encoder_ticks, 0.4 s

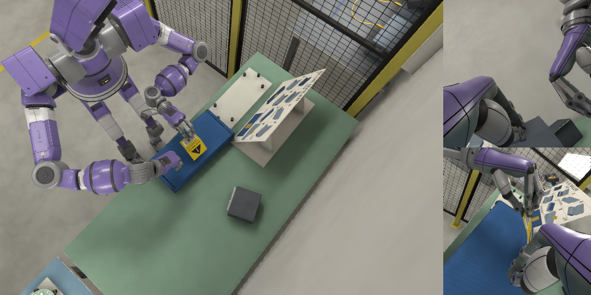R joints 89 34 -78 93 97 -57 -41, 471 3 130, 0 7 -100, -1 100 7, 0, tips 14 45 123, 21 50 125, 5 49 124, -13 51 122. L joints 40 45 -70 136 -56 -84 83, 435 118 176, 79 8 -60, -60 -6 -80, 0, tips 14 -40 125, 20 -50 125, 3 -52 125, -13 -49 121. Torso joints 473. Base. Camera 869 -97 1349, -25 23 -94, 64 77 2
3062,2432,1156,3107,3157,1404,1584,0,14,45,123,21,50,125,5,49,124,-13,51,122,2509,2555,1247,3593,1408,1095,2990,0,14,-40,125,20,-50,125,3,-52,125,-13,-49,121,473,0,0,2048

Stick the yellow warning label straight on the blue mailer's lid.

3062,2432,1156,3106,3158,1403,1584,0,18,70,110,20,33,117,5,42,121,-13,51,122,2504,2552,1244,3582,1400,1100,2999,0,16,-52,120,20,-47,123,4,-48,123,-13,-49,121,473,0,0,2048
